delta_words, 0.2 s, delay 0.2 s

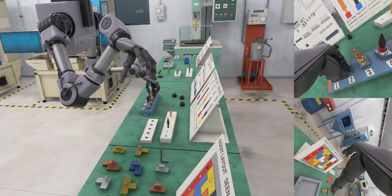R -46 222 727, -9 82 -57, 89 -19 -41, 96, tips 15 -12 123, 26 105 124, 5 106 125, -16 106 122, -40 102 103. L 7 598 1570, 0 100 0, -100 0 7, 25, tips 15 -27 124, 22 -68 125, 5 -68 125, -12 -41 58, -27 -38 53. Base. Camera 666, -2 38 93, 100 6 0

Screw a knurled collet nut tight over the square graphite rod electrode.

R right 0 L down 1 away 1 cw 33 close 15t502484495i500506498m500509497r500500499l500499498 B500500500
